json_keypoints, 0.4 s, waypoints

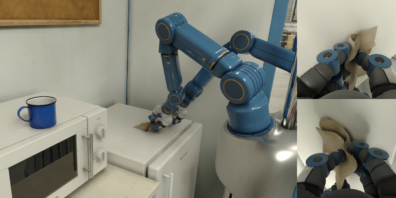R 508 230 897, 40 34 -85, -70 -48 -52, 0, tips 0 -11 113, 16 10 115, -16 10 116. L 441 331 895, 46 25 -85, 71 48 52, 0, tips 0 19 115, 17 0 116, -17 1 115. Camera -715 722 1426, 91 -27 -31, -27 -96 5
{"right": {"points": [459.4, 190.2, 999.3, 514.7, 235.3, 902.3, 500.6, 225.7, 891.8], "thumb": [0.0, -10.8, 112.6], "index": [15.8, 10.5, 114.7], "middle": [-15.8, 10.2, 115.7]}, "left": {"points": [385.8, 300.9, 997.6, 448.2, 335.4, 900.7, 434.1, 325.9, 890.2], "thumb": [0.0, 18.8, 115.2], "index": [16.6, -0.3, 115.7], "middle": [-17.0, 1.3, 114.7]}}

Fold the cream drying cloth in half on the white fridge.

{"right": {"points": [445.3, 180.3, 988.1, 500.5, 225.2, 891.0, 486.4, 215.6, 880.6], "thumb": [0.0, -6.4, 109.9], "index": [14.9, 7.4, 113.0], "middle": [-15.7, 5.4, 113.0]}, "left": {"points": [373.6, 292.1, 987.3, 436.0, 326.6, 890.2, 421.8, 317.0, 879.8], "thumb": [0.0, 9.6, 110.6], "index": [15.6, 6.2, 111.4], "middle": [-15.0, 7.3, 111.3]}}
